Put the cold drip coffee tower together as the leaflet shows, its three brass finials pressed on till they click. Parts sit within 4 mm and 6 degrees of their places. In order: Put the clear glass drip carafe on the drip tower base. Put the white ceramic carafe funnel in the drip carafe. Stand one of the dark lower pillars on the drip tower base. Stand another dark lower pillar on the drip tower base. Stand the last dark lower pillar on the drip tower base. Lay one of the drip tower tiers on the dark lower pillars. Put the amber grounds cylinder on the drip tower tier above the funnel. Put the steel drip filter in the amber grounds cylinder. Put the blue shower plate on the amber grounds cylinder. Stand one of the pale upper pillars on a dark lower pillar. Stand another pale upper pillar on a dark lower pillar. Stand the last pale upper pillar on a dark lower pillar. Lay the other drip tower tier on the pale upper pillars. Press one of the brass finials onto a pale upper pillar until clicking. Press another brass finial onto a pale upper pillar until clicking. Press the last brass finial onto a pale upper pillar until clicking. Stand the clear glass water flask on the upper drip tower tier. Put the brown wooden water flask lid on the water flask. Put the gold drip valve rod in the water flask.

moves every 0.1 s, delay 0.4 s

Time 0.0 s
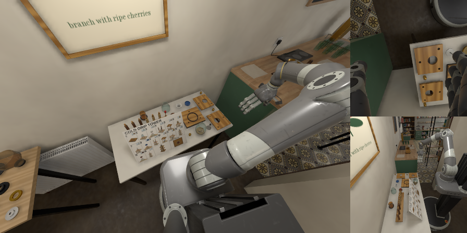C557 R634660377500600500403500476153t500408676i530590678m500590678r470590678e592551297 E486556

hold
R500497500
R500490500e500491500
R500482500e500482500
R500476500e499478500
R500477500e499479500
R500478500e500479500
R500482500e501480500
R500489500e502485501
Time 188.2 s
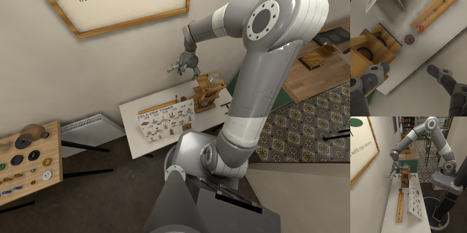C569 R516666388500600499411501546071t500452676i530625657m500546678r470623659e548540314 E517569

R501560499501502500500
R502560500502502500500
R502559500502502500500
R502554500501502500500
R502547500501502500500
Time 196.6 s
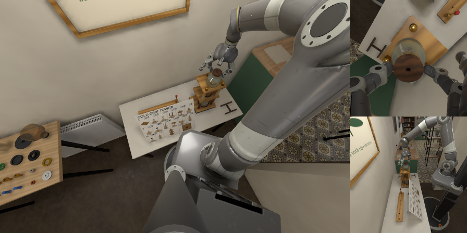C569 R561642378500600500416500554057t500458676i530595676m500539678r470594676e558527291 E517569

R483467499i500512491r500512491
R465483500i500508493r500511492
R449507500i500505496r500506496
R443525500i500502498r500503497
R445534500i500504496
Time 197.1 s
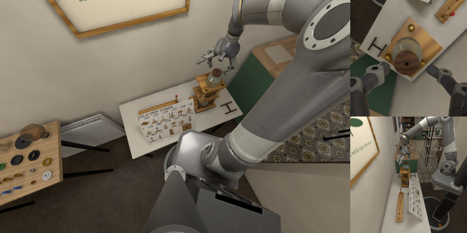C569 R559633378500600501416500554071t500452676i530617663m500546678r470615664e556525287 E517569

R449539499i500503497r500501499
R451540499i500503497r500505496
R453543499i500504496r500505496
R456547499r500502498
R462551499
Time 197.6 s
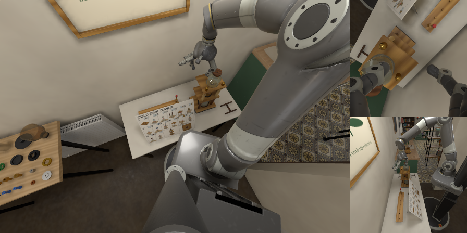C569 R532641378501600500416501554071t500452676i530622659m500546678r470621661e551526291 E517569

R467555500r500501499
R473558500
R479560500
R487558500
R493552499
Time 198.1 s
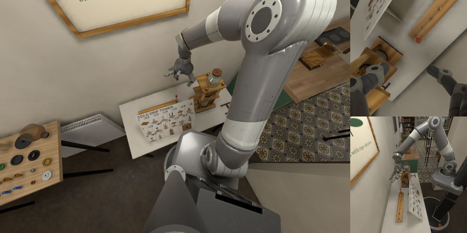C569 R508667378501600499416501554071t500452676i530622659m500546678r470623659e544535308 E517569

R497539499
R500525500
R500512500
hold
hold
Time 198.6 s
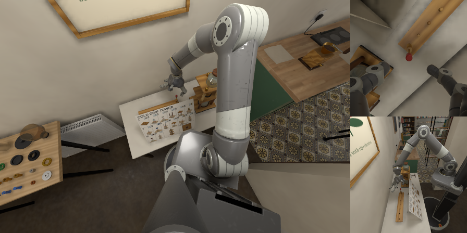C569 R499697377501600499416501554071t500452676i530622659m500546678r470623658e536550325 E517569

hold
hold
R501500501
hold
R501500500
hold
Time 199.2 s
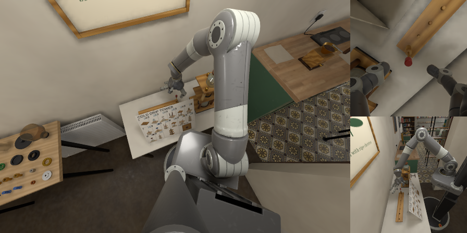C569 R499702377500600500416500554071t500452676i530622659m500546678r470623658e534554328 E517569

hold
R500504500t500504500i500503497m500496500r500501499
R500510501t500512500m500488500
R500513501t500512500m500488500
R500512500t500512500i500503497m500488500r500502498
R500511499t500502500m500497500
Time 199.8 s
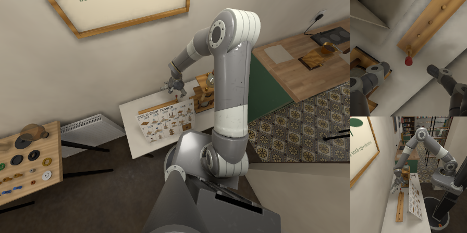C569 R499702378500600500416500554071t500452676i530622659m500546678r470623658e534554328 E517569

R500509499t500506499i500501499m500492499r500500499
R500505500t500502500i500504496m500499500r500503498
Rt500505499i500503497m500494499r500502498
Rt500503500i500505496m500499500r500504496
Ri500504496m500496499r500501499
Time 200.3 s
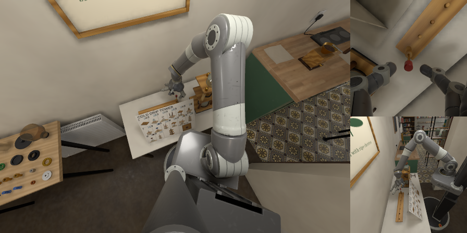C569 R499708378500600500416500554045t500464676i530621661m500532678r470622659e533558331 E517569

Rt500502501i500505496m500499501r500502499
Rt500504500m500497501
Rt500505500m500497501
Rt500505500m500495500
Rt500505500m500495500
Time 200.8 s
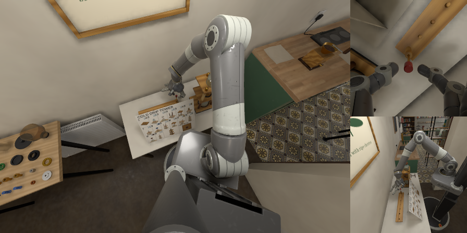C569 R499709378500600500416500554035t500469676i530621661m500527677r470624658e533559332 E517569

Rt500505500m500495500
Rt500505500m500495500
Rt500505500m500495500
Rt500505500m500495500
Rt500501500m500499500
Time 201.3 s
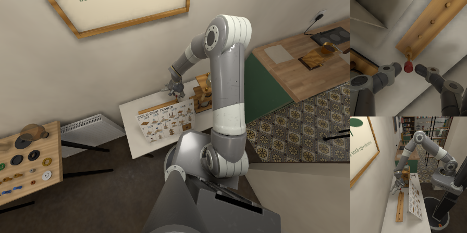C569 R499709378500600500416500554023t500475676i530623659m500521678r470624658e533559332 E517569

Rt500504498i500501499m500493497r500500499
Rt500508497i500497502m500486494r500496503
R500499499t500511495i500493506m500482492r500493506
R500494499t500510496i500492506m500483493r500493505
R500489500t500511496i500494505r500494504
R500484500i500495504r500495503
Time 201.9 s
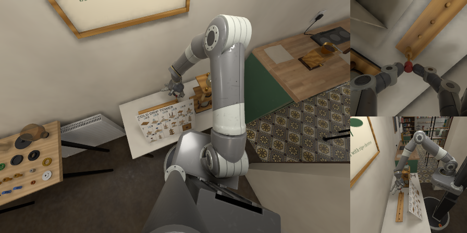C569 R499709378500600500416500554015t500479676i530623659m500517678r470623659e533559332 E517569

R500479500i500493504r500492505
R500469500i500497502m500483493r500492505
R501458500r500492505
R502448500
R503442500
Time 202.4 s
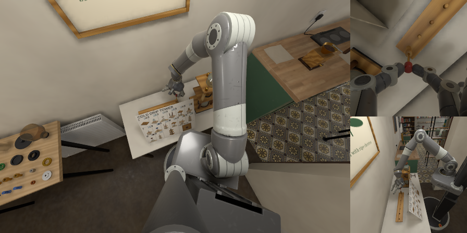C569 R499705378500600500416500554012t500481675i530612668m500516677r470611668e534556330 E517569

R507440500
R511440500
R515441500
R520443501
R525445501
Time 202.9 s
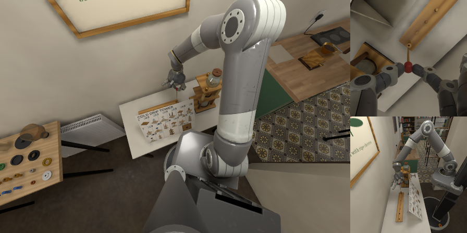C569 R500681378500600501416500554012t500481675i530605672m500516678r470601674e538542318 E517569

R530447501
R534449501
R537452501
R540454501
R542455501
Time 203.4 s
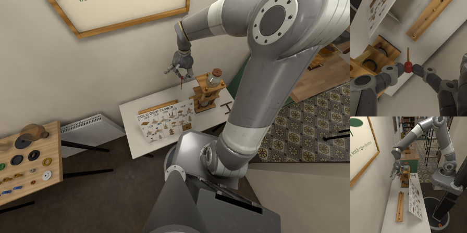C569 R509649378500600501416500554012t500481675i530606672m500516678r470601674e544529299 E517569

R543456501
R544457501
R545458501
R546460501
R546470501
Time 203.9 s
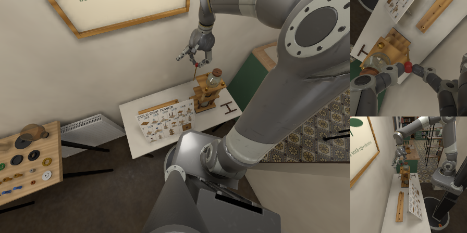C569 R529622378500600501416499554012t500481675i530606672m500516678r470601674e548523285 E517569

R542481501
R528498501
R513510501
R504510500
hold
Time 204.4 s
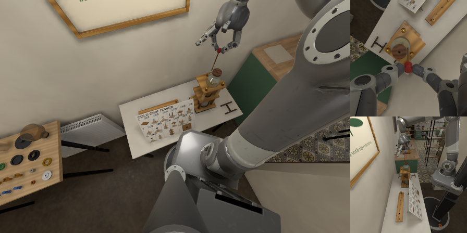C569 R553601378500600501416499554012t500481675i530606672m500516678r470601674e550521279 E517569

hold
hold
R499502501
R499504501501500500500
R499507500
